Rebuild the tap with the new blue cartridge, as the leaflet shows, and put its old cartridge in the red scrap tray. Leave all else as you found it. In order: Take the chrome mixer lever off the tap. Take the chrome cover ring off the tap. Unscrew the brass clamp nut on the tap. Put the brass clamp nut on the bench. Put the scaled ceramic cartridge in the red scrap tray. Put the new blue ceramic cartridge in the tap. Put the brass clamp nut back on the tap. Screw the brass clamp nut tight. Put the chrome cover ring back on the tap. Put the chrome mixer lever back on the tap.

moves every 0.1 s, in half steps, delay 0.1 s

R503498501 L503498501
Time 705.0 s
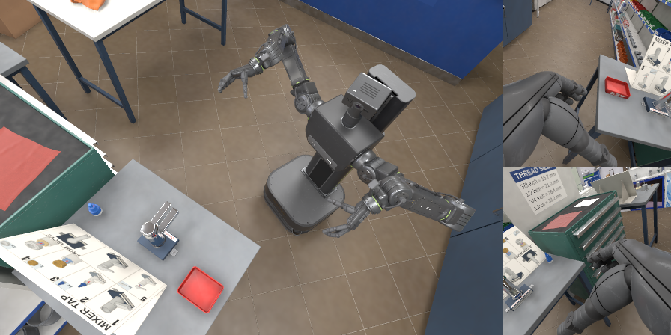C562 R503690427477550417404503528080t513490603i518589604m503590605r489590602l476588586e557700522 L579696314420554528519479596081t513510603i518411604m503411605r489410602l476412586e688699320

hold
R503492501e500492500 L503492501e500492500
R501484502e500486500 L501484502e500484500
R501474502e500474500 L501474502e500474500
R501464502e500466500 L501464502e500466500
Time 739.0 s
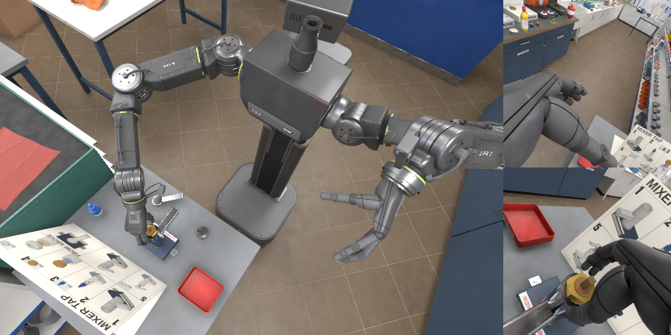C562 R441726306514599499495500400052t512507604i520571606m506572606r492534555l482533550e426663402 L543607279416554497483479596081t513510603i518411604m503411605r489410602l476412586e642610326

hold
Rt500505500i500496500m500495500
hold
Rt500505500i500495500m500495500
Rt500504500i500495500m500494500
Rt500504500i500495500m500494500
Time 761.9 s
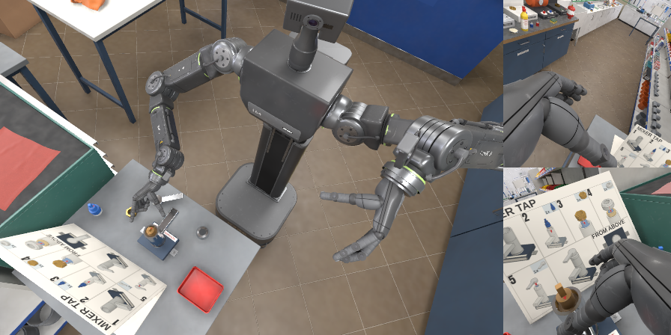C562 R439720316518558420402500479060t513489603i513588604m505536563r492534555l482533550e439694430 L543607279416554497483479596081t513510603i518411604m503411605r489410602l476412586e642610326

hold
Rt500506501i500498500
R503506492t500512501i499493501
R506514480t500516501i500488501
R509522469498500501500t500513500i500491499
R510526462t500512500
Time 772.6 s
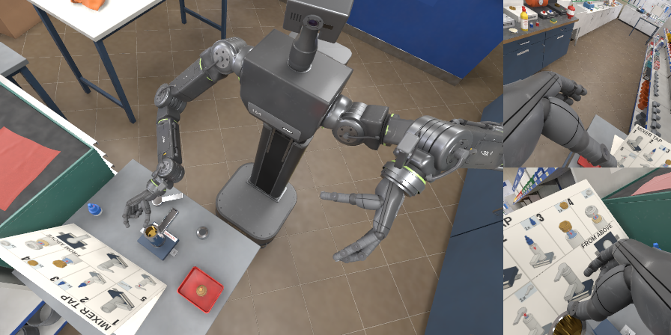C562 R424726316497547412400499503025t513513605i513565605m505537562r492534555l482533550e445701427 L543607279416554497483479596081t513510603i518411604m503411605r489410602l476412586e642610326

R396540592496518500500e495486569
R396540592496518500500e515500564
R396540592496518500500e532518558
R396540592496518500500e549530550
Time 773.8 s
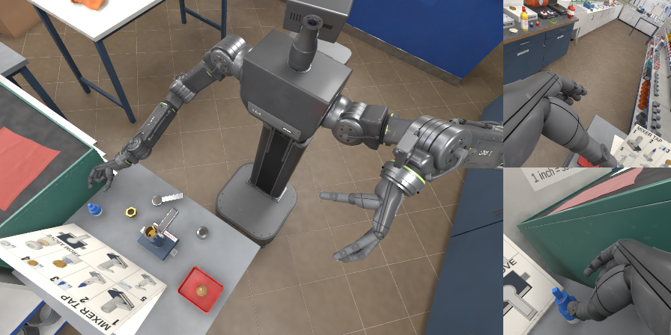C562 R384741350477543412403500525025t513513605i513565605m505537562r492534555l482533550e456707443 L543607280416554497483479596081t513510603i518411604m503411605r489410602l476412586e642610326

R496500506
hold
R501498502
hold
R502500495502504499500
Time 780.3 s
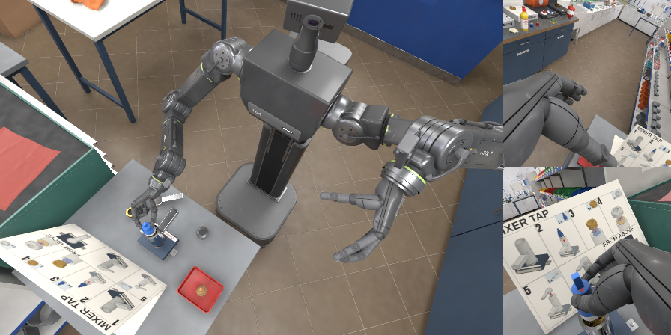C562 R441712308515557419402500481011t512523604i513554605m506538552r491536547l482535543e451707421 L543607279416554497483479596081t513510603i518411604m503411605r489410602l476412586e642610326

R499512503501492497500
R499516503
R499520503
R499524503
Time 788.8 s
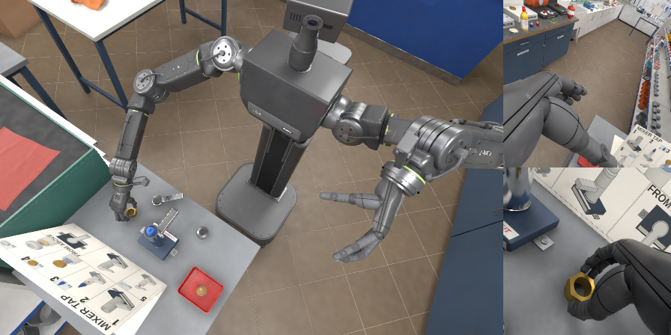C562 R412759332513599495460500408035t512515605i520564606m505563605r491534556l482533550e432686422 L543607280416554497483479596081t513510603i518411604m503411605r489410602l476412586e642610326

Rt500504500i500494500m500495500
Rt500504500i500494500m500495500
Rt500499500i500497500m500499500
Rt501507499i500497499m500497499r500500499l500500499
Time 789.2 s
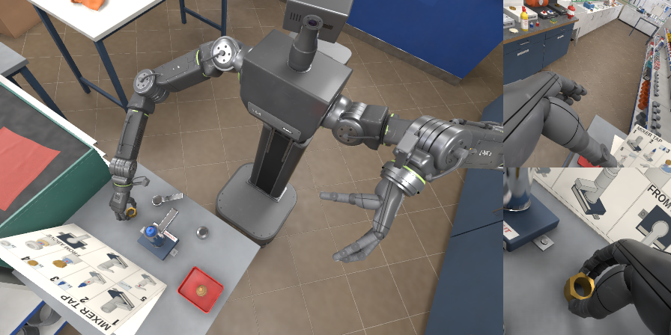C562 R412759332513599495460500408032t512516605i520560606m505560606r491533556l482533550e432686422 L543607280416554497483479596081t513510603i518411604m503411605r489410602l476412586e642610326

Rt501516496i499494498m500494497r500500498l501500498
Rt502524493i499491497m500491496r500500497
Rt502522494i499490498l501501498
Ri499489497m499489497r500500498l501500498
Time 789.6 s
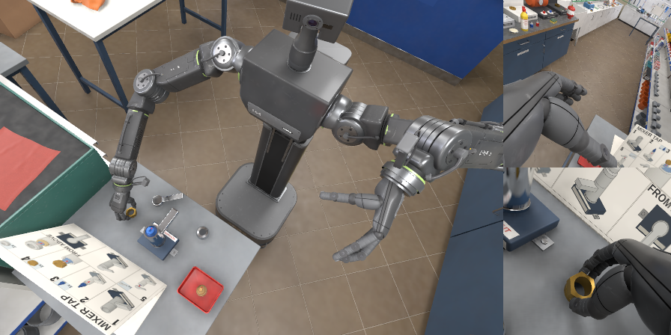C562 R412759332513599495460500408029t513518604i520560605m506560605r491533553l483533548e433686422 L543607280416554497483479596081t513510603i518411604m503411605r489410602l476412586e642610326

Rr500500498l501500498
Rr500500498l500500498
hold
Rr500500498l500500498
hold
Rr500501498l500501498
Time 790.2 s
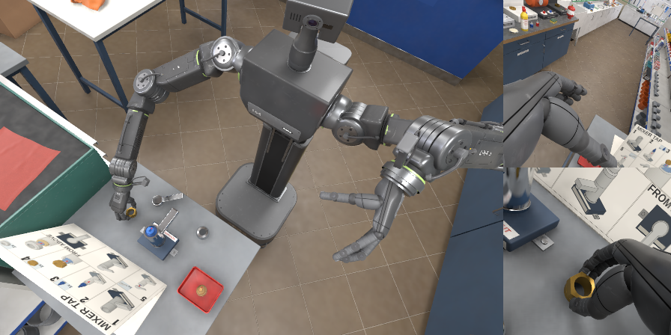C562 R412759332513599495460500408029t513518604i520559605m505559605r492533550l482533545e433686422 L543607280416554497483479596081t513510603i518411604m503411605r489410602l476412586e642610326

R501492502
R501478502
R504458498500496500500
R510434493500490500500r500501499l500501499e482468509
R521412483500484500500e479462503
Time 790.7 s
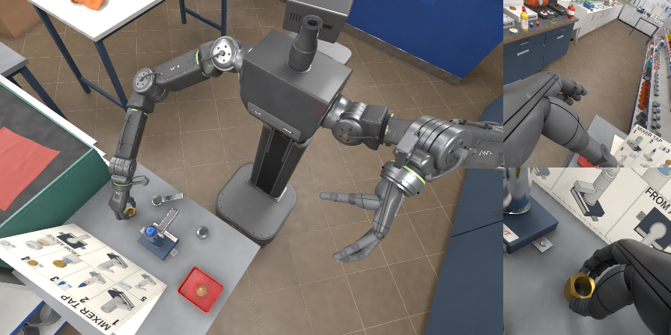C562 R412754332513599495462500408029t513518604i520559605m505559605r492534548l482534543e431683423 L543607280416554497483479596081t513510603i518411604m503411605r489410602l476412586e642610326

R538396468500478500500e480460496
R551386458500474500500e482462486
R561380451499472498500r500501499e484464477
R563378447499472498500
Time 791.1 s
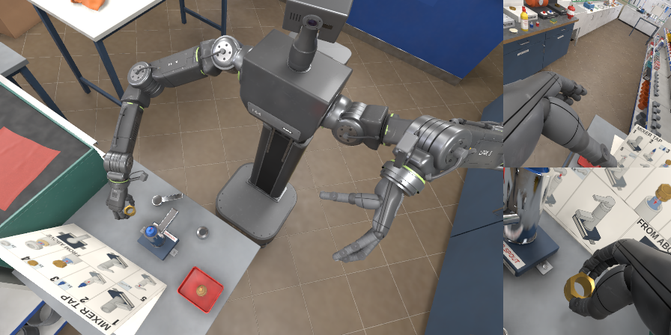C562 R417741327513599496472500404029t513518604i520559605m505559605r492535548l482535543e428677422 L543607280416554497483479596081t513510603i518411604m503411605r489410602l476412586e642610326

R565376446499472498500
R565376446500470500500
R565376446500470500500
R564378445500470500500
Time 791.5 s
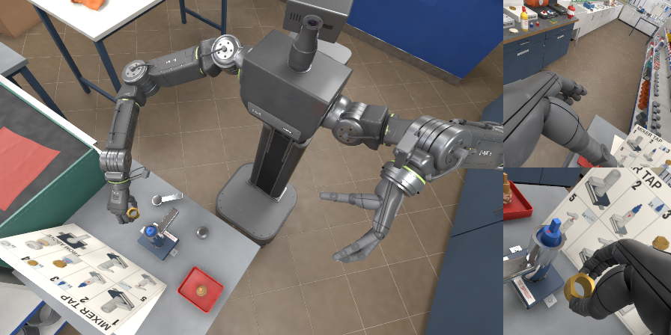C562 R428720318513599498488500401029t513518604i520559605m505559605r492536547l482535543e427673416 L543607280416554497483479596081t513510603i518411604m503411605r489410602l476412586e642610326

R568390443500466500500
R566416444500462500500
R558470454499460498500
R542518467499462498500
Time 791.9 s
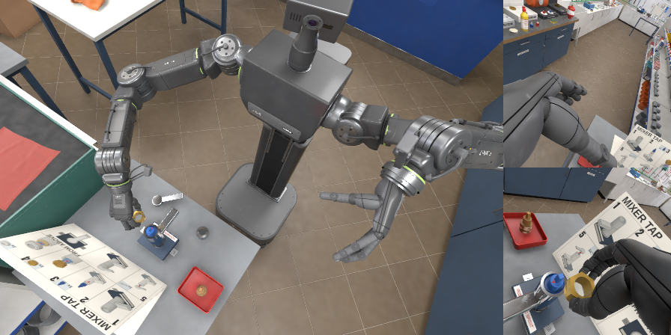C562 R437706310513599501504500400029t513518604i520559605m505559605r492536547l482535543e427670406 L543607279416554497483479596081t513510603i518411604m503411605r489410602l476412586e642610326

R524546482499472498500
R512548492500480500500
R506532499
hold
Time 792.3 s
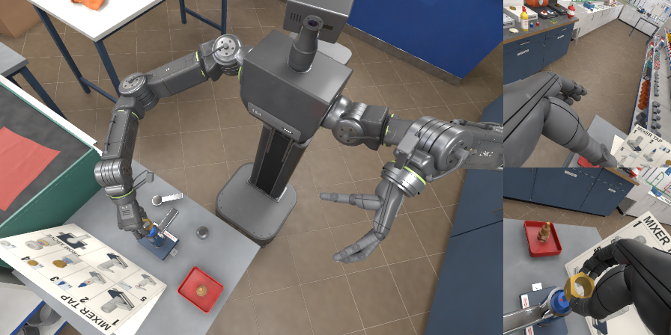C562 R441713306514599503520500402029t513518604i520559605m505559605r492536547l482535543e430673402 L543607279416554497483479596081t513510603i518411604m503411605r489410602l476412586e642610326

hold
hold
hold
R499510503
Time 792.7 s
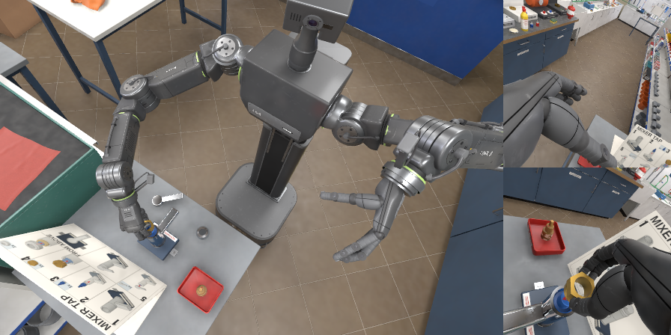C562 R441714306513599503521500402029t513518604i520559605m505559605r492536547l482535543e430673402 L543607279416554497483479596081t513510603i518411604m503411605r489410602l476412586e642610326

R498522501500498500500
R499534503
R499542503e505512497
R499542503e505512497
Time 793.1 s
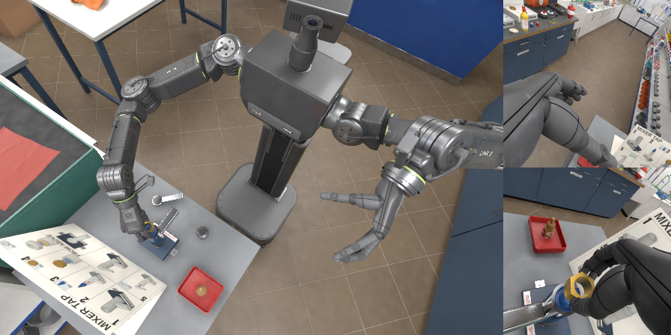C562 R441719306513599503522500402029t513518604i520559605m505559605r492536547l482535543e431675401 L543607279416554497483479596081t513510603i518411604m503411605r489410602l476412586e642610326

R499540503e505512497
R501534502
R501528502498502501500
R502518504498516501500
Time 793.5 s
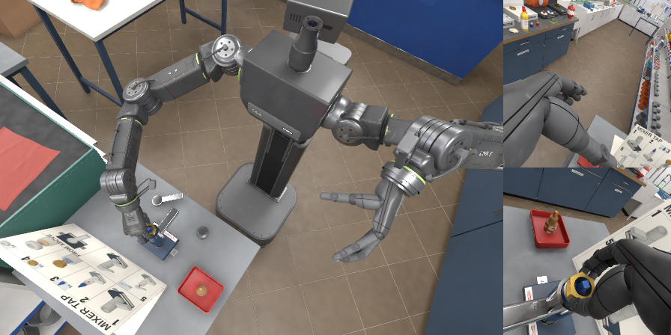C562 R441724306513599503521500402029t513518604i520559605m505559605r492536547l482535543e431677401 L543607279416554497483479596081t513510603i518411604m503411605r489410602l476412586e642610326

R500510504500532500500
R500502504500544500500t501521494
R500500504500550500500
R500500504500554500500
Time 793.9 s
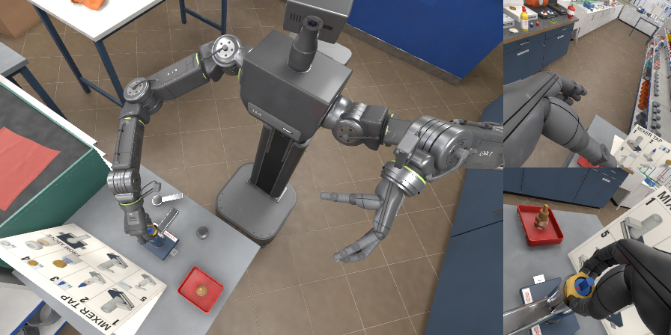C562 R441725306514599501503500400028t512518604i520559605m505559605r492536547l482535543e431677404 L543607279416554497483479596081t513510603i518411604m503411605r489410602l476412586e642610326

R500500504500554500500
R500500504498554501500
R500500504497552499500
R499500503497538499500
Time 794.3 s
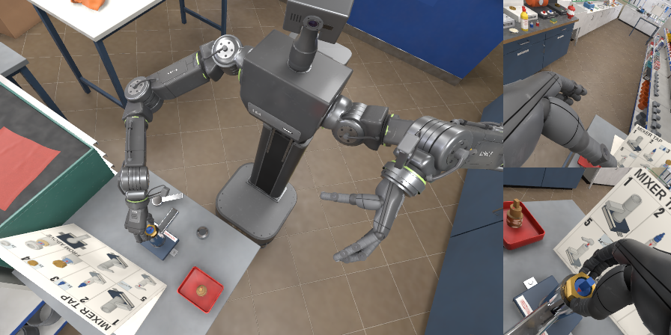C562 R441725307513599497475500403028t511518604i520559605m505560605r492536547l482535543e431679406 L543607279416554497483479596081t513510603i518411604m503411605r489410602l476412586e642610326

hold
R499500503500510500500
hold
hold
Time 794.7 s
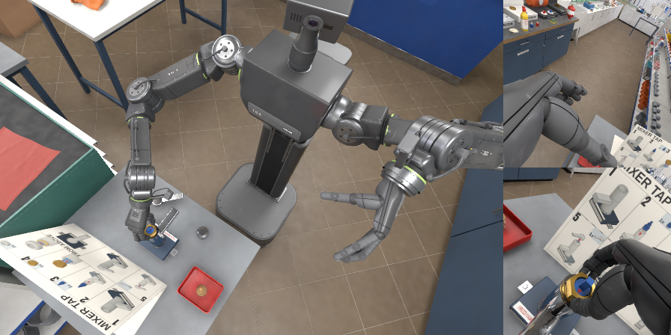C562 R441725307513599495465500406028t511518604i520559605m505560605r492536547l482535543e431680406 L543607279416554497483479596081t513510603i518411604m503411605r489410602l476412586e642610326

hold
Rt502516496i499492498m500492497
Rt501506499i500497499m500497499
Rt500499500i500501500m500501500
Rt500499500i500501500
Rt500499500i500502500m500502500
Rt500498500i500502500m500502500
Rt500495500i500506500m500506500r500499501l500500501
Rt500490500i500511500m500510500r500498503
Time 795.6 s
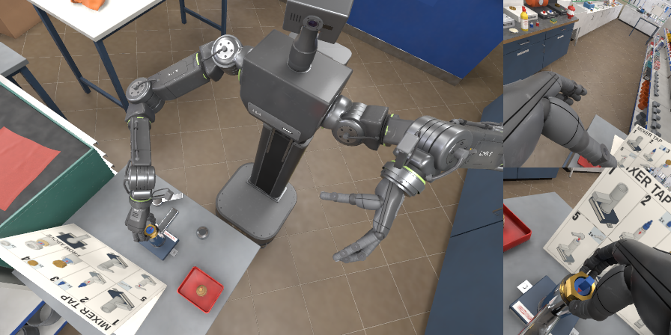C562 R441725307513599495465500406040t512513604i520565605m505565605r492535548l481535543e431680406 L543607279416554497483479596081t513510603i518411604m503411605r489410602l476412586e642610326

Rt501486500i500515500m500514500r500499505l501498504
Rt501488500i500512500m500512500l500499503
Rr500500502l500499505
Ri500503500r500500502
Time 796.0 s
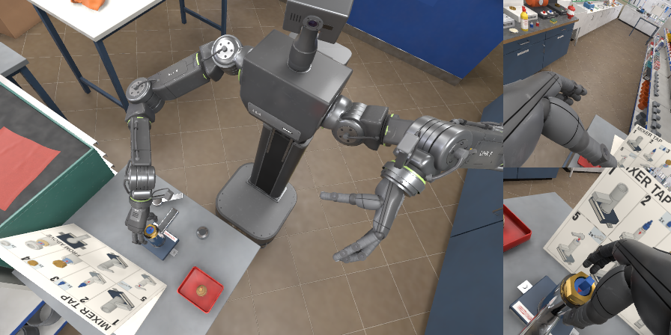C562 R441725307513599495465500406066t512500605i520578605m505578605r492534552l482533547e431680406 L543607279416554497483479596081t513510603i518411604m503411605r489410602l476412586e642610326

R500498500l501499502
R496500487r500500502l501500501
R493500472r500500502
R501500460500498500500l500500501
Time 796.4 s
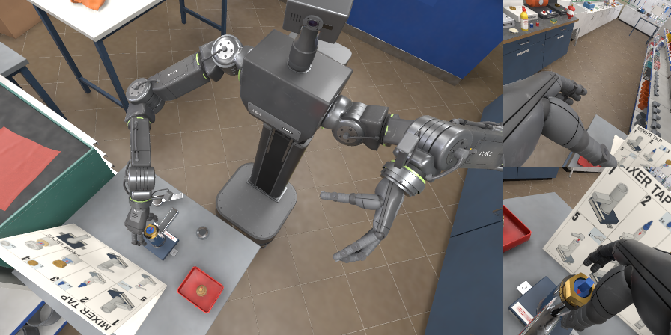C562 R440726304513599495465500406068t512499604i520580605m505579605r492534554l482533549e432680404 L543607280416554497483479596081t513510603i518411604m503411605r489410602l476412586e642610326

R511500455
R514498455
R510498457500496500500
R498498459t501506501
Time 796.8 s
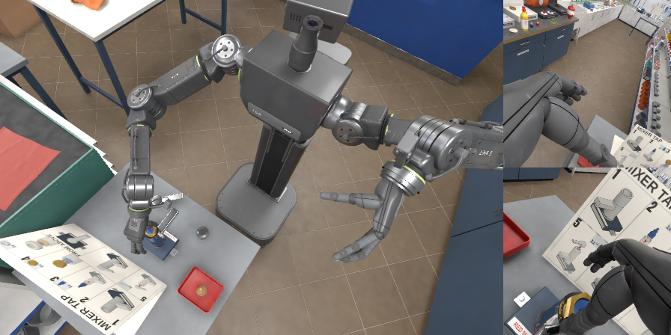C562 R442726298514599496466500406074t514493604i520580605m505579605r492534555l482533550e434680397 L543607280416554497483479596081t513510603i518411604m503411605r489410602l476412586e642610326

R484498461498496501500t499508501
R469498473t497509501
R460500486498496501500t494509501
R458500505t492507501
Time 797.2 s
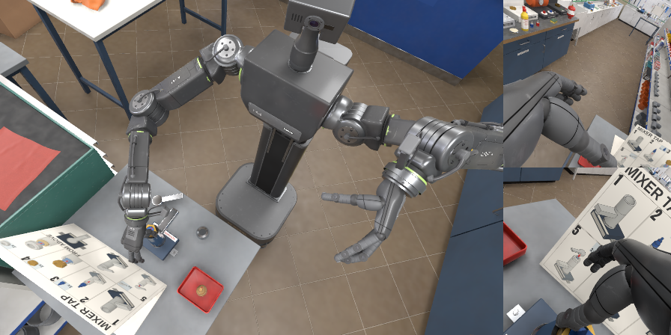C562 R439726293513599496468500405065t519501605i520580605m505579605r492534555l482533550e436680392 L544607279416553497483479596081t513510603i518411604m503411605r489410602l476412586e642610326

R460500519500496500500t491502500e488486512
R470500534500496500500t491498500e484490526
R482500542t493495499
R501500544500496500500t495492499
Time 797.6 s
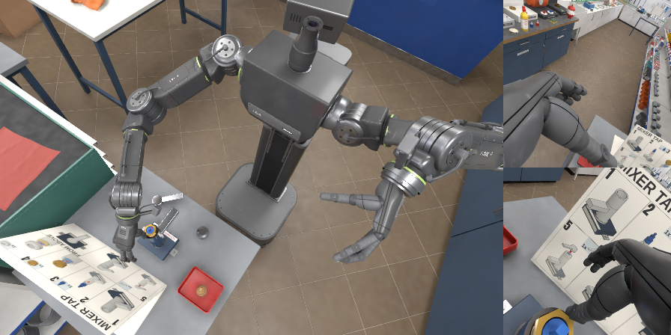C562 R434726296514599496470500405058t509508605i520580605m505579605r492534555l482533550e434678395 L543607279416554497483479596081t513510603i518411604m503411605r489410602l476412586e642610326

R516500541500496500500t499490499
R531498532500496500500t502489499
R538498519500496500500t505490499
R544498503500496500500t507492499
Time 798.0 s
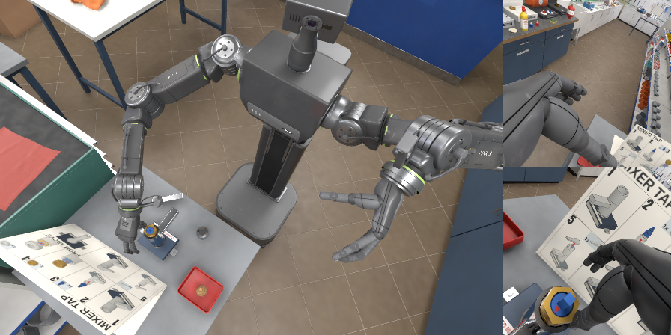C562 R437726301513599496472500404068t504498604i520580605m505579605r492534555l482533550e433679400 L543607280416554497483479596081t513510603i518411604m503411605r489410602l476412586e642610326

R540498487500496500500t510495500
R533498473t510499500
R522498463500496500500t510502501
R505498460t507505501
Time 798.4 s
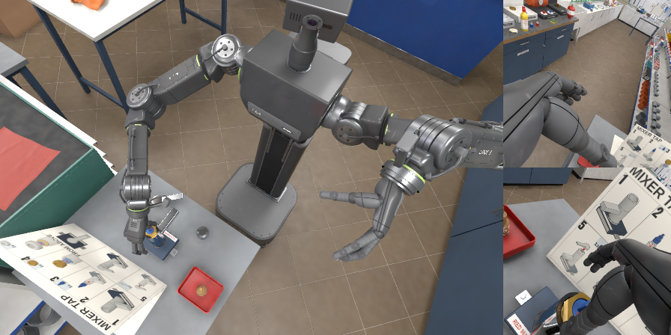C562 R442726298514599497474500403075t515491603i520580605m505579605r492534555l482533550e434680397 L543607280416554497483479596081t513510603i518411604m503411605r489410602l476412586e642610326

R488498461t503507501
R474498473500498500500t499508501
R464498484498496501500t495507501
R461498501t493506501
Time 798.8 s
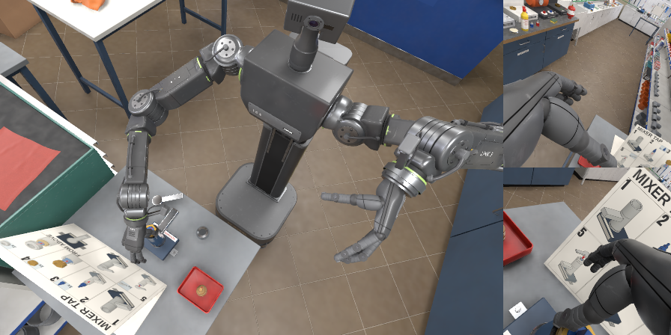C562 R439726292514599497476500403066t522500604i520580605m505579605r492534555l482533550e436679392 L544607279416553497483479596081t513510603i518411604m503411605r489410602l476412586e642610326

R460500515498496501500t491504501
R468500531500496500500t489500500
R480500541500496500500t489496499
R498502546500496500500t491492499
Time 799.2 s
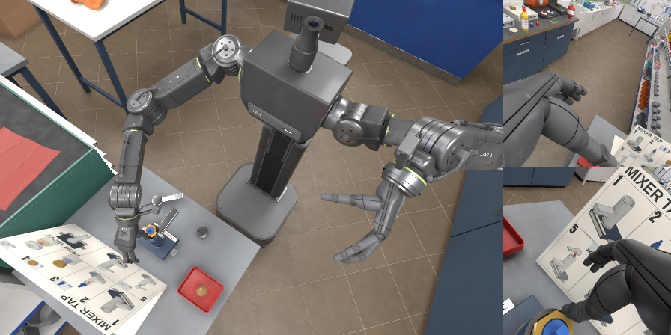C562 R435726295514599497477500403057t512509605i520580605m505579605r492534555l482533550e435678394 L543607279416554497483479596081t513510603i518411604m503411605r489410602l476412586e642610326

R515500544500496500500t495488499
R528500535500496500500t499487499
R538500524500496500500t503489499
R543500506500496500500t506491499
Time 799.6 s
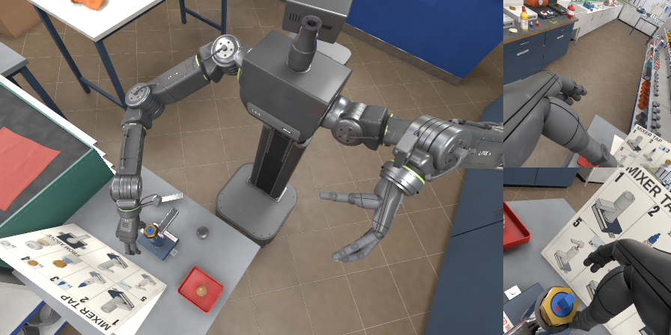C562 R437726301513599497479500402069t504498604i520580605m505579605r492534555l482533550e433679400 L543607280416554497483479596081t513510603i518411604m503411605r489410602l476412586e642610326

R542498491500496500500t508495500
R534498475500496500500t510499500
R524498466499496498500t509503501
R508496461t508506501e514492455
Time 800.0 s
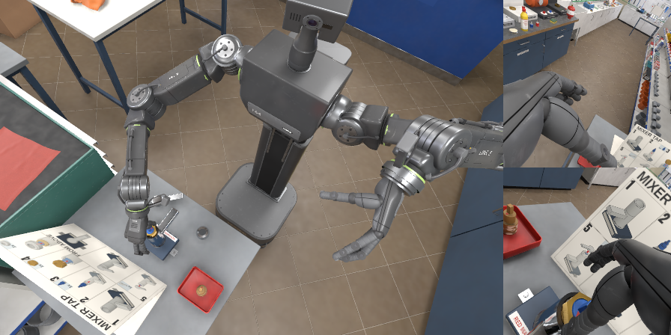C562 R443726298514599497482500402075t515491603i520580605m505579605r492534555l482533550e434680397 L543607280416554497483479596081t513510603i518411604m503411605r489410602l476412586e642610326

R492496460500496500500t503508501
R475498467t499508501
R465498479498496501500t496507501
R461498497t493505501
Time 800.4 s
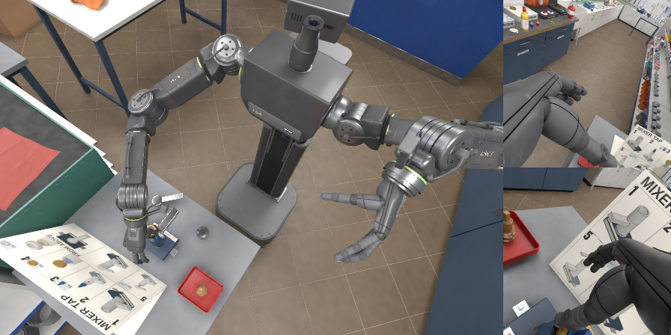C562 R441726292514599498483500401068t521499604i520580605m505579605r492534555l482533550e436678392 L544607279416553497483479596081t513510603i518411604m503411605r489410602l476412586e642610326

R460500513498496501500t491503501
R466500530t489500500
R477500540500496500500t489496499
R493500546500496500500t491492499
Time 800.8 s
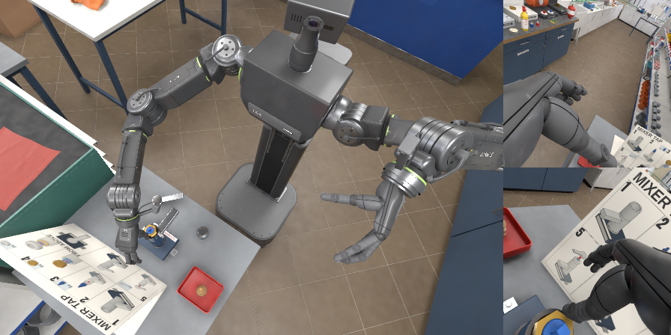C562 R436726294514599498485500401057t512510605i520580605m505579605r492534555l482533550e435678394 L543607279416554497483479596081t513510603i518411604m503411605r489410602l476412586e642610326

R508500545500496500500t496488499
R525500537500496500500t500487499
R536498525500496500500t504488499
R542498509500496500500t507491499
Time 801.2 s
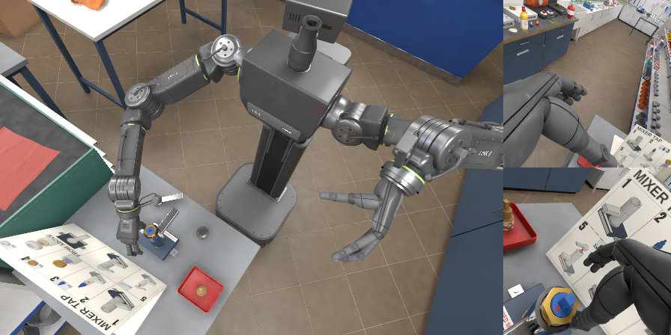C562 R438726300513599498487500401069t504498604i520580605m505579605r492534555l482533550e433678399 L543607280416554497483479596081t513510603i518411604m503411605r489410602l476412586e642610326

R544498494t509495500
R536500478500496500500t510499501
R526498467t509503501
R510498462500496500500t507506501
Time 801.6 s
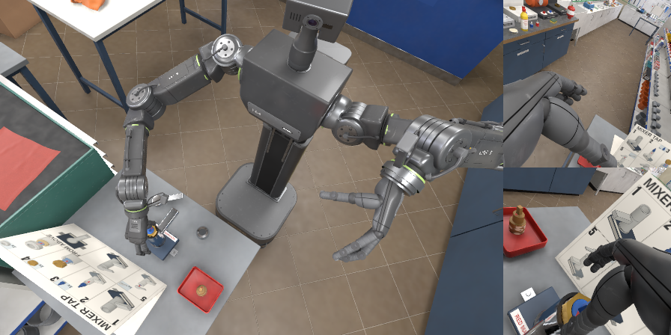C562 R443726299514599498489500401078t512489603i520580605m505579605r492534555l482533550e434679397 L543607280416554497483479596081t513510603i518411604m503411605r489410602l476412586e642610326

R498498459t505510502
R481500465500498500500t500510501
R468498475500496500500t497508501
R460498495t493507501
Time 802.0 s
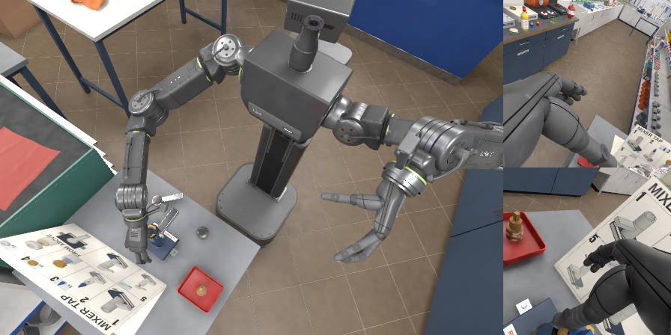C562 R442726292514599499491500400066t520501604i520580605m505579605r492534555l482533550e436679391 L544607279416553497483479596081t513510603i518411604m503411605r489410602l476412586e642610326

R459498511498496501500t492504500
R465500528498496501500t491500500
R472500538t488495500
R490500545500496500500t493492499
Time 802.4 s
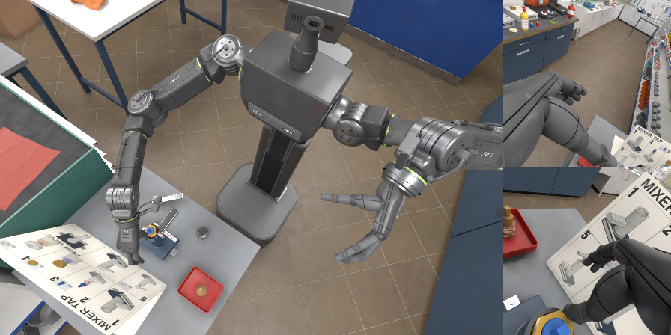C562 R436726295514599498493499400055t512512605i520580605m505579605r492534555l482533550e435678393 L543607279416554497483479596081t513510603i518411604m503411605r489410602l476412586e642610326

R507502546500496500500t495487499
R523502547t498482499e483500539
R532498544500496500500t502488499
R532500544t507490499
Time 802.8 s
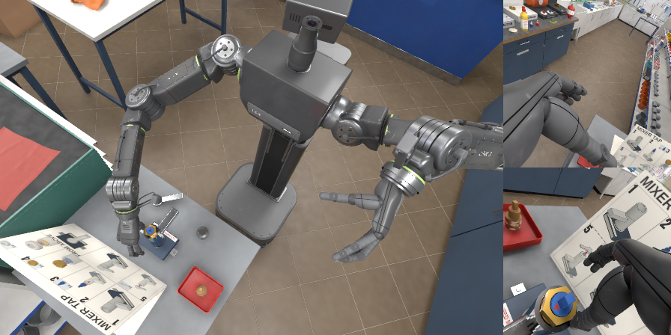C562 R438726301514599499494499400070t506497604i520580605m505579605r492534555l482533550e433678399 L543607280416554497483479596081t513510603i518411604m503411605r489410602l476412586e642610326

R521500543t505498500
R509500533t504503501
Rt503505501
R501500511
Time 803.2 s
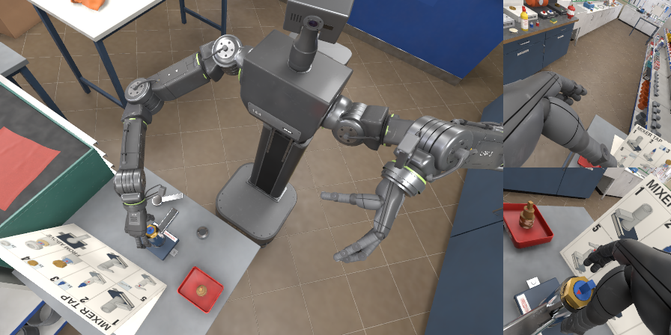C562 R441726306513599499495500400070t512497604i520580605m505579605r492534555l482533550e431678404 L543607279416554497483479596081t513510603i518411604m503411605r489410602l476412586e642610326

R501500506
Rt500501500
hold
R501498502500502500500t500504500i500497500m500497500
R499498503499516498500t500506500i500494500m500495500
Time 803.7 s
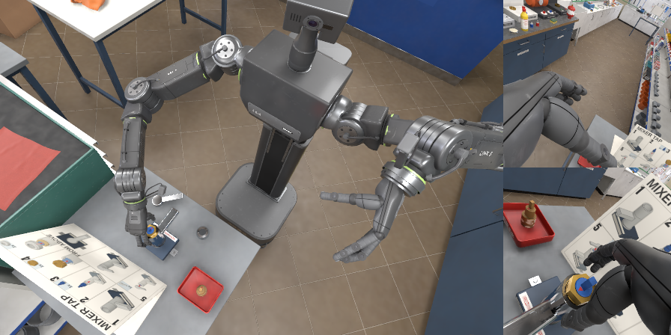C562 R441726306514599499494500400064t513501604i520578605m505578605r492534555l482533550e431678405 L543607279416554497483479596081t513510603i518411604m503411605r489410602l476412586e642610326

R499498503500530500500t500506500
R500498504500542500500t500506500i500494500m500495500
R500498504500546500500t500505500i500495500m500495500
R499498503500536500500i500498500m500498500
